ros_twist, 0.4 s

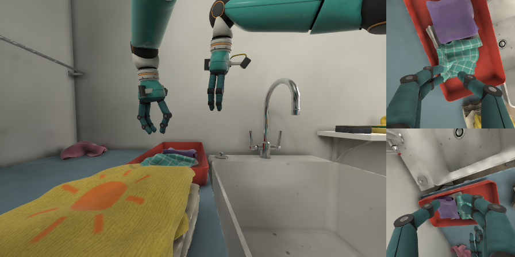R 609 -104 217, 26 -1 -96, -89 39 -25, 40, tips 0 -29 145, 12 28 147, -12 28 147. L 619 93 138, 17 -9 -98, -46 -89 0, 26, tips 0 22 146, 12 -21 147, -12 -21 147. Base. Head -3 3. Camera 194 -5 159, 100 -5 -5, -5 -100 0

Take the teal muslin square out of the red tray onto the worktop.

right_twist: {linear: {x: -0.005, y: -0.008, z: 0.006}, angular: {x: 0.00, y: 0.00, z: -0.06}}
right_gripper: {position: 0.040}
right_thumb: {thumb_x: 0.000, thumb_y: 0.000, thumb_z: 0.000}
right_index: {index_x: 0.000, index_y: 0.000, index_z: 0.000}
right_middle: {middle_x: 0.000, middle_y: 0.000, middle_z: 0.000}
left_twist: {linear: {x: -0.011, y: -0.007, z: -0.009}, angular: {x: 0.09, y: -0.01, z: -0.47}}
left_gripper: {position: 0.026}
left_thumb: {thumb_x: 0.000, thumb_y: 0.000, thumb_z: 0.000}
left_index: {index_x: 0.000, index_y: 0.000, index_z: 0.000}
left_middle: {middle_x: 0.000, middle_y: 0.000, middle_z: 0.000}
cmd_vel: {linear: {x: 0.000, y: 0.000}, angular: {z: 0.000}}
head: {pan: 0.00, tilt: 0.00}
